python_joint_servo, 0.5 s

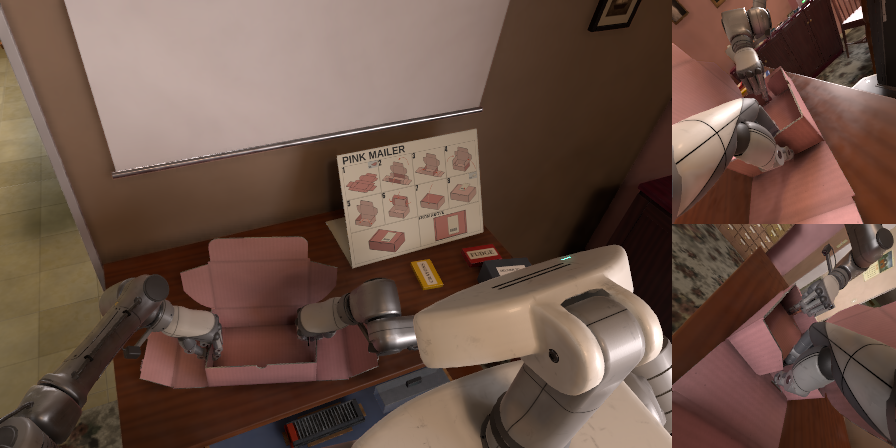R joints 38 33 -68 116 24 -53 6, 540 25 789, 35 0 -94, 23 97 9, 0, tips 18 46 133, 18 58 135, 7 50 66, -11 46 60. L joints 40 56 -47 93 109 -69 -72, 566 246 786, -3 -13 -99, 19 97 -13, 0, tips 18 -47 133, 18 -59 135, 7 -49 68, -11 -45 63. Torso joints 710. Base. Camera -63 258 1745, 67 -30 -68, -36 -93 6
right.servo_j([0.672, 0.584, -1.193, 2.016, 0.411, -0.925, 0.108])
right.gripper.move(0.000)
right.move_thumb(0.018, 0.046, 0.133)
right.move_index(0.018, 0.058, 0.135)
right.move_middle(0.007, 0.050, 0.066)
right.move_ring(-0.011, 0.046, 0.060)
left.servo_j([0.701, 0.972, -0.827, 1.629, 1.899, -1.196, -1.258])
left.gripper.move(0.000)
left.move_thumb(0.018, -0.047, 0.133)
left.move_index(0.018, -0.059, 0.135)
left.move_middle(0.007, -0.049, 0.068)
left.move_ring(-0.011, -0.045, 0.063)
torso.move(0.710)
base.move(0.000, 0.000, 0.000)

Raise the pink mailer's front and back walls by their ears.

right.servo_j([0.674, 0.585, -1.195, 1.993, 0.443, -0.907, 0.101])
right.move_thumb(0.023, 0.082, 0.112)
right.move_index(0.026, 0.021, 0.112)
right.move_middle(0.007, 0.048, 0.068)
left.servo_j([0.696, 0.968, -0.829, 1.622, 1.895, -1.191, -1.267])
left.move_thumb(0.021, -0.083, 0.113)
left.move_index(0.026, -0.020, 0.111)
left.move_middle(0.007, -0.048, 0.068)
left.move_ring(-0.013, -0.044, 0.075)
